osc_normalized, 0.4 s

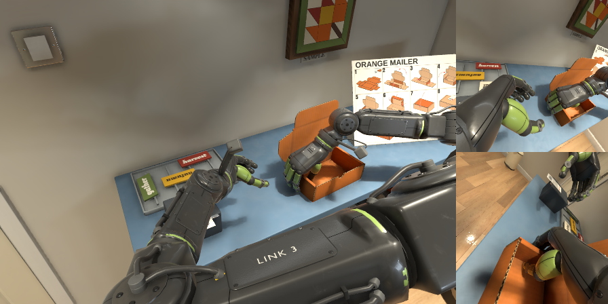R 460 57 20, 9 3 -100, 3 100 3, 13, tips 15 33 124, 21 61 125, 4 61 125, -13 61 121, -27 63 109. L 439 220 141, -6 -83 -56, -100 7 1, 52, tips 15 -13 125, 21 -81 125, 4 -81 125, -12 -82 122, -28 -83 109. Base. Camera -55 514 620, 75 -33 -58, -42 -90 -4

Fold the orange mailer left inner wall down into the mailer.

[0.002, -0.004, 0.019, 0.000, 0.000, 0.000, 0.90, -0.001, 0.021, -0.005, 0.000, -0.032, 0.000, 0.000, -0.026, 0.000, 0.000, -0.031, 0.000, -0.006, -0.025, 0.006, 0.000, 0.000, 0.000, 0.000, 0.000, 0.000, -0.09, 0.000, 0.000, 0.000, 0.000, 0.000, 0.000, 0.000, 0.000, 0.000, 0.000, 0.000, 0.000, 0.000, 0.000, 0.000, 0.000, 0.000, 0.000]
